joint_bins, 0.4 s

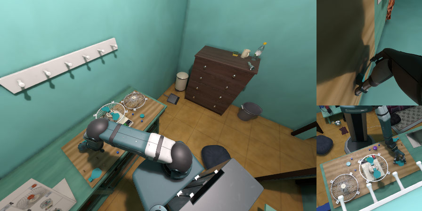R joints -42 73 83 -38 -65, 597 449 810, 79 -2 -62, 3 100 0, 67, tips 15 -9 124, 15 103 125, 6 44 74. Torso joints 718. Base. Camera 5 132 1666, 54 -35 -77, -54 -84 0

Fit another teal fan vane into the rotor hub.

132 113 140 133 188 122 128 140 128 128 115 129 128 128 128 128 128 128 128
